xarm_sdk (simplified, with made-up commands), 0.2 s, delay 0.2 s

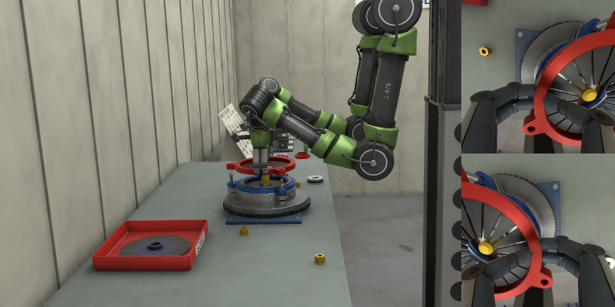R 439 -86 135, 0 4 -100, 0 -100 -4, 8, tips 0 -15 128, 12 10 130, -12 10 130. L 440 90 135, 0 -4 -100, 0 -100 4, 8, tips 0 14 128, 12 -10 130, -12 -11 130. Base. Camera 301 1611 519, 15 -97 -20, -99 -14 -6
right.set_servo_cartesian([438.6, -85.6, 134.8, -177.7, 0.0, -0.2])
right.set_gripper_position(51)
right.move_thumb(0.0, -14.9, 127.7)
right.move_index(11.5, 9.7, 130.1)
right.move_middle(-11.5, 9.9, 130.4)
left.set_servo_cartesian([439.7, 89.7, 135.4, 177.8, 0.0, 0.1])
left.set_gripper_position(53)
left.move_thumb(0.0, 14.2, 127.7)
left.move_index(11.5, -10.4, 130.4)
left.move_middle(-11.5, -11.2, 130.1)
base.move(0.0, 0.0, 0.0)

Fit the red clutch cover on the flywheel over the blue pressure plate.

right.set_servo_cartesian([438.2, -84.7, 132.7, -177.1, 0.0, -0.3])
right.set_gripper_position(0)
right.move_thumb(0.0, 4.1, 114.7)
right.move_index(11.5, -6.5, 119.9)
right.move_middle(-11.5, -7.1, 119.4)
left.set_servo_cartesian([438.4, 89.6, 133.2, 177.3, 0.0, 0.2])
left.set_gripper_position(0)
left.move_thumb(0.0, -4.9, 114.7)
left.move_index(11.5, 6.6, 118.4)
left.move_middle(-11.5, 6.0, 119.9)
base.move(0.1, 0.0, 0.0)
